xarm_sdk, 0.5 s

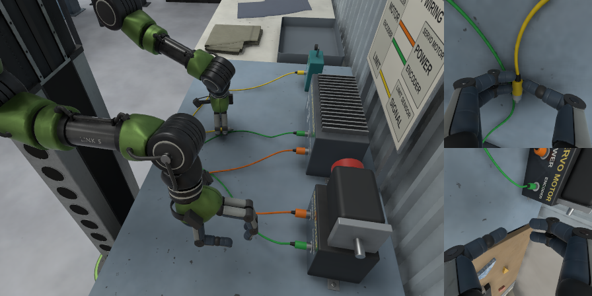R 430 -270 137, 70 -9 -71, 70 25 66, 33, tips 0 -25 130, 12 25 131, -12 25 130. L 301 173 3, 5 -18 -98, -21 96 -19, 11, tips 0 15 129, 12 -12 131, -12 -15 131. Base. Camera 460 -523 645, -16 68 -71, 98 19 -4
right.set_servo_cartesian([430.2, -269.9, 137.3, 136.8, 13.9, 96.7])
right.set_gripper_position(222)
right.move_thumb(0.0, -25.2, 129.5)
right.move_index(11.5, 24.7, 130.6)
right.move_middle(-11.5, 24.9, 130.4)
left.set_servo_cartesian([301.2, 173.0, 2.5, -169.1, 0.3, -167.4])
left.set_gripper_position(71)
left.move_thumb(0.0, 14.5, 128.9)
left.move_index(11.5, -11.7, 131.0)
left.move_middle(-11.5, -14.6, 131.5)
base.move(0.0, 0.0, 0.0)

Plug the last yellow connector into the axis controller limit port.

right.set_gripper_position(223)
right.move_thumb(0.0, -25.2, 129.6)
right.move_index(11.5, 25.0, 131.0)
right.move_middle(-11.5, 25.0, 130.3)
left.set_servo_cartesian([300.5, 172.8, 1.3, -169.1, 0.1, -167.4])
left.set_gripper_position(0)
left.move_thumb(0.0, -0.9, 118.3)
left.move_index(11.5, 0.9, 123.5)
left.move_middle(-11.5, -0.6, 123.5)
